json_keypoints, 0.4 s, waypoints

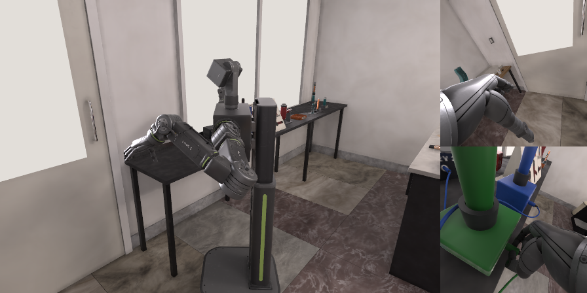R -32 -702 33, 37 -9 -92, -62 -77 -17, 1, tips 14 29 89, 15 49 91, 6 38 53, -9 36 47, -18 35 43. L 377 350 352, 17 -30 -94, -98 -12 -14, 81, tips 13 10 103, 18 -89 104, 3 -90 105, -11 -90 102, -24 -88 86. Base. Camera 41 1290 743, 5 -94 -34, -100 -4 -1
{"right": {"points": [-76.4, -691.3, 143.5, -25.3, -693.9, 34.5, -38.6, -710.3, 30.7], "thumb": [13.8, 29.4, 89.5], "index": [15.4, 48.6, 91.3], "middle": [5.6, 38.4, 52.5], "ring": [-8.7, 35.6, 46.7], "little": [-18.4, 34.7, 42.5]}, "left": {"points": [356.4, 386.4, 463.9, 327.5, 343.9, 344.4, 426.4, 355.8, 358.6], "thumb": [12.7, 10.3, 103.3], "index": [17.7, -89.0, 104.3], "middle": [3.3, -89.5, 105.2], "ring": [-10.5, -90.1, 102.1], "little": [-23.7, -87.9, 85.7]}, "base": [0.0, 0.0, 0.000]}

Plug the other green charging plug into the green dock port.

{"right": {"points": [-75.5, -691.3, 143.2, -24.7, -694.5, 34.1, -37.1, -709.8, 30.6], "thumb": [18.0, 47.4, 80.5], "index": [19.4, 30.5, 77.3], "ring": [-8.7, 36.2, 46.6], "little": [-18.1, 34.7, 42.5]}, "left": {"points": [357.5, 386.1, 463.6, 328.6, 343.7, 344.0, 427.5, 355.5, 358.3]}, "base": [0.0, 0.0, 0.001]}
